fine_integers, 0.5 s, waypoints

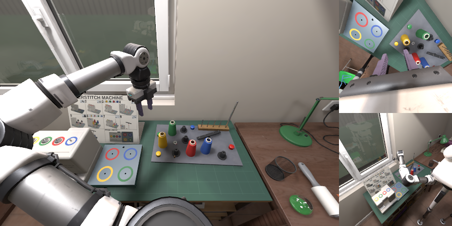R 662 105 311, 0 0 -100, 79 -62 0, 44. Base. Head 0 42. Camera 253 0 660, 74 0 -67, 0 -100 0
66206,10480,31124,-28217,-13708,21,4359,0,0,0,8,7320

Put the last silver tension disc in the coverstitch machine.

69402,-1439,19559,-28062,-14100,24,4359,-22,-18,0,12,7322
